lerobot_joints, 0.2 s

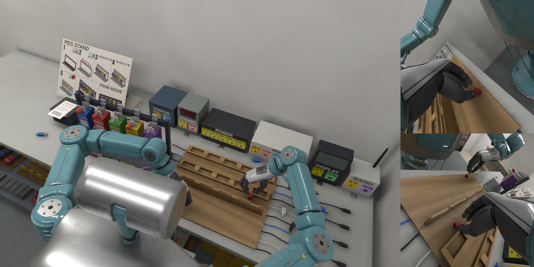R joints 87 38 -61 73 108 -95 -72, 553 -205 59, 0 0 -100, -30 95 0, 20, tips 15 29 125, 21 63 125, 4 64 125. L joints 98 37 -83 120 100 -60 -20, 391 28 58, 0 0 -100, 17 99 0, 18, tips 15 -30 124, 21 -64 125, 4 -64 125. Torso joints 201. Base. Camera -101 -234 948, 67 26 -70, 40 -91 5
{"right_j1.pos": 87.4, "right_j2.pos": 38.4, "right_j3.pos": -60.8, "right_j4.pos": 72.8, "right_j5.pos": 108.4, "right_j6.pos": -94.6, "right_j7.pos": -72.4, "right_grip.pos": 20, "right_thumb_x.pos": 15.0, "right_thumb_y.pos": 29.4, "right_thumb_z.pos": 124.8, "right_index_x.pos": 20.9, "right_index_y.pos": 63.4, "right_index_z.pos": 125.3, "right_middle_x.pos": 4.2, "right_middle_y.pos": 64.4, "right_middle_z.pos": 124.9, "left_j1.pos": 97.8, "left_j2.pos": 37.0, "left_j3.pos": -83.1, "left_j4.pos": 119.8, "left_j5.pos": 99.9, "left_j6.pos": -60.0, "left_j7.pos": -19.9, "left_grip.pos": 19, "left_thumb_x.pos": 14.8, "left_thumb_y.pos": -30.4, "left_thumb_z.pos": 124.4, "left_index_x.pos": 21.2, "left_index_y.pos": -63.9, "left_index_z.pos": 125.0, "left_middle_x.pos": 4.2, "left_middle_y.pos": -63.5, "left_middle_z.pos": 125.3, "t1.pos": 201.2, "forward.pos": 0.0, "left.pos": 0.0, "turn_left.pos": 0.0}

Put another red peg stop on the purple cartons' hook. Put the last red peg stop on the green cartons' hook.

{"right_j1.pos": 86.9, "right_j2.pos": 38.4, "right_j3.pos": -60.9, "right_j4.pos": 72.8, "right_j5.pos": 108.2, "right_j6.pos": -94.2, "right_j7.pos": -72.7, "right_grip.pos": 20, "right_thumb_x.pos": 15.3, "right_thumb_y.pos": 29.5, "right_thumb_z.pos": 124.8, "right_index_x.pos": 20.8, "right_index_y.pos": 63.8, "right_index_z.pos": 125.8, "right_middle_x.pos": 4.4, "right_middle_y.pos": 64.6, "right_middle_z.pos": 124.9, "left_j1.pos": 97.4, "left_j2.pos": 37.0, "left_j3.pos": -83.5, "left_j4.pos": 119.7, "left_j5.pos": 99.5, "left_j6.pos": -59.8, "left_j7.pos": -19.4, "left_grip.pos": 19, "left_thumb_x.pos": 14.7, "left_thumb_y.pos": -30.1, "left_thumb_z.pos": 124.4, "left_index_x.pos": 21.1, "left_index_y.pos": -63.4, "left_index_z.pos": 124.8, "left_middle_x.pos": 4.2, "left_middle_y.pos": -63.4, "left_middle_z.pos": 125.3, "t1.pos": 201.2, "forward.pos": -0.1, "left.pos": 0.1, "turn_left.pos": 0.0}
